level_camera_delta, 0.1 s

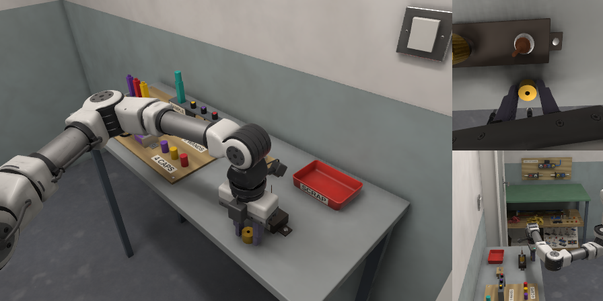R 17 551 480, -1 100 0, 79 0 -61, 33. Base. Camera 566, -3 57 82, 100 5 0

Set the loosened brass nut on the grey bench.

R500500500500500500510 B500500500
